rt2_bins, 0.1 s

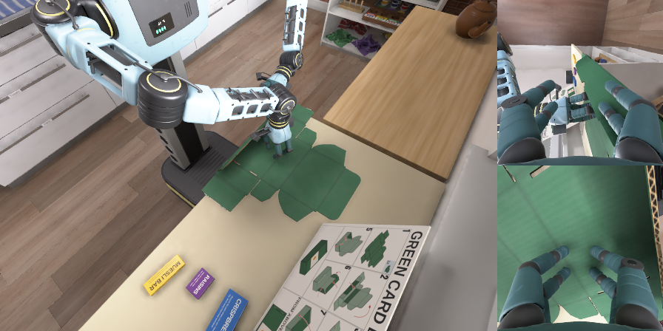R 460 26 758, 1 0 -100, -91 41 -1, 28, tips 19 -23 131, 19 22 131, -19 21 131, -19 -23 131. L 350 99 826, 14 -97 -21, -4 21 -98, 69, tips 18 43 131, 19 -43 131, -19 -43 131, -19 37 131. Base. Camera 718 -396 1443, -36 39 -85, 78 62 -5

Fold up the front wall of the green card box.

0 128 128 128 128 128 128 193 127 128 128 128 128 128 128 128 128 128 128 128 127 130 136 128 128 128 96 128 128 128 128 128 128 128 128 128 128 129 128 128 128 128
